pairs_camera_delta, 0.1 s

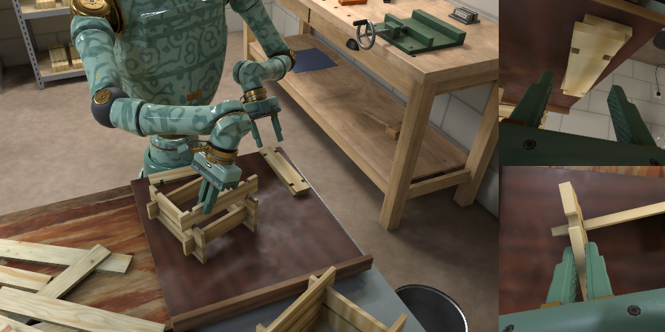R -99 90 1035, -29 88 38, -64 -47 60, 9. L 60 -75 1368, 30 95 -3, 90 -27 34, 57. Base. Camera 856, 0 -79 -61

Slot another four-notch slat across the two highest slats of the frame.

R: position x=+3 y=+2 z=+2 grip=-9 | L: position x=+9 y=+21 z=+3 rotation rx=-0.4 ry=-0.3 rz=-0.2 | base forward=+0 left=+0 turn_left=+0.0
